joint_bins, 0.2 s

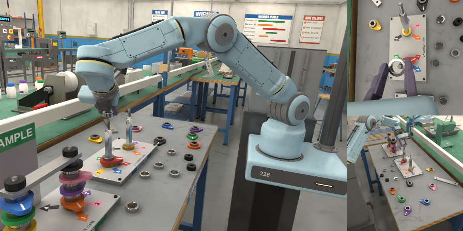R joints 47 51 -5 61 -65 109 -89, 368 -514 194, -64 -11 -76, -17 98 0, 33. Torso joints 496. Camera 1038 -144 404, -93 -26 -27, -28 96 6

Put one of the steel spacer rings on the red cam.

129 132 130 131 131 121 136 79 128
